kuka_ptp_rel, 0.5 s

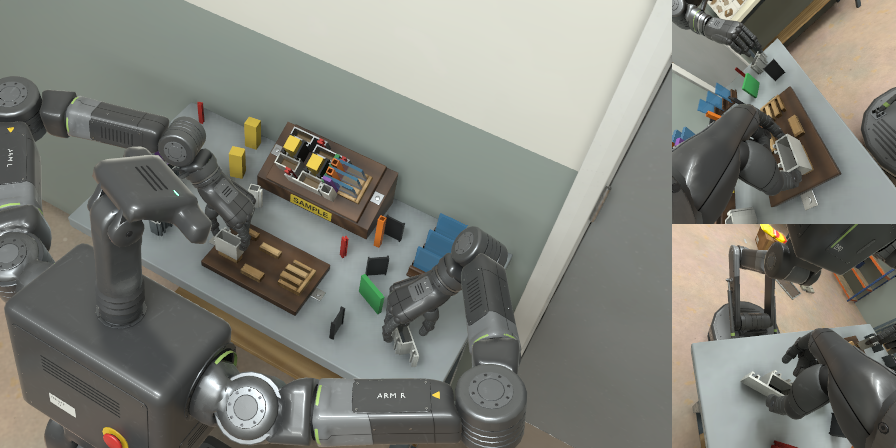R joints 127 65 -123 97 136 -93 -108, 388 -324 62, 0 0 -100, -70 71 0, 32, tips 15 14 125, 15 79 125, 6 44 75, -10 40 66, -21 39 60. L joints 108 47 -95 120 109 -53 -21, 387 58 71, 0 0 -100, 0 100 0, 29, tips 15 -15 124, 15 -74 126, 6 -45 63, -10 -42 56, -22 -41 51. Torso joints 185. Base. Camera -345 -509 1277, 57 27 -78, 50 -86 7

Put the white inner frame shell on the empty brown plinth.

L: PTP_REL {A1 -0.68, A2 -0.14, A3 -0.08, A4 -0.37, A5 -0.03, A6 0.03, A7 -1.03}
L: GRIP(14.2)
L: SET_thumb({thumb_x -1.2, thumb_y -0.9, thumb_z -0.9})
